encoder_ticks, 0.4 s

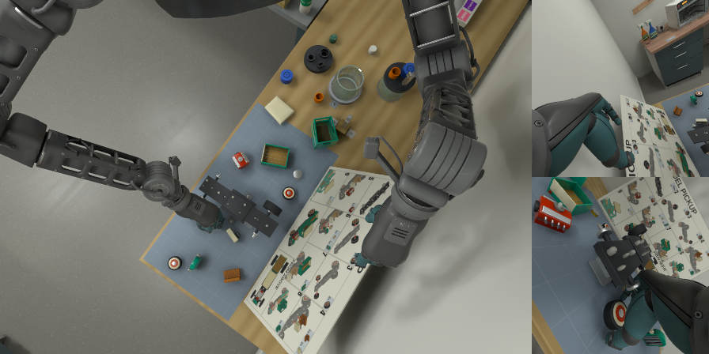R joints 35 63 -90 108 -5 -25 39, 397 -240 19, 27 -19 -94, 57 82 0, 42, tips 15 8 124, 15 86 125, 6 44 74, -10 40 66. L joints 44 17 -30 111 39 -99 12, 537 67 407, 0 0 -100, -82 57 0, 35, tips 15 -12 124, 15 -81 125, 7 -44 74, -10 -40 66. Torso joints 582. Base. Camera 492 -100 1040, -16 5 -99, 28 96 1
2447,2760,1020,3272,1994,1760,2489,42,15,8,124,15,86,125,6,44,74,-10,40,66,2550,2247,1704,3309,2492,924,2181,35,15,-12,124,15,-81,125,7,-44,74,-10,-40,66,582,0,0,2048

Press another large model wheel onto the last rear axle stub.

2446,2758,1021,3270,1993,1760,2489,36,15,11,124,15,77,125,6,44,74,-10,40,66,2550,2247,1705,3309,2492,924,2180,36,15,-12,124,15,-81,125,7,-44,73,-10,-40,66,582,0,0,2048
